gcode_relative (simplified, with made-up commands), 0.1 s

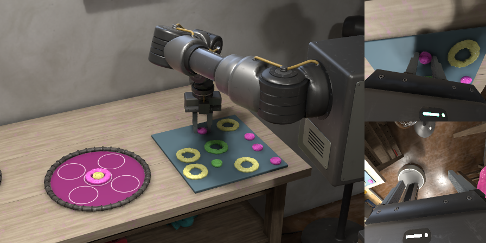R 448 -379 327, 0 0 -100, 0 -100 0, 110. L 587 259 23, 0 0 -100, -21 -98 0, 31. Camera -933 779 1010, 82 -25 -51, -29 -96 -1

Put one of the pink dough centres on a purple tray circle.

T2 G91 G1 X-0.8 Y0.2 Z7.0 A0.0 B0.0 C0.0 S30.7
